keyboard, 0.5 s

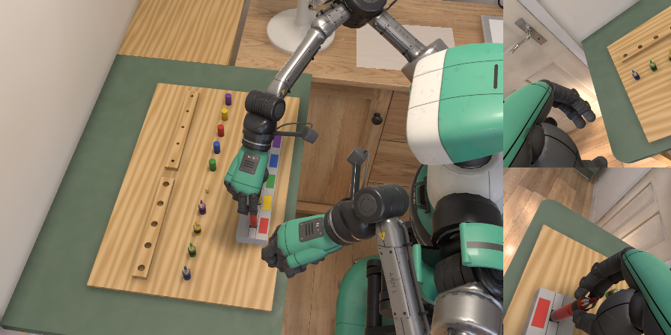R 1 1004 658, 0 100 -1, -36 -1 -93, 8, tips 15 35 124, 24 59 125, 6 57 125, -10 41 56, -22 42 51. L 74 842 443, 1 100 1, 100 -1 -1, 42, tips 15 -18 124, 23 -75 125, 6 -75 125, -10 -40 66, -21 -39 59. Base. Camera 1121, 0 80 60, 100 0 0

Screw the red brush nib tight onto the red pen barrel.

R> e2 z2 thumb -1 -11 3 index 1 6 1 middle 0 7 2
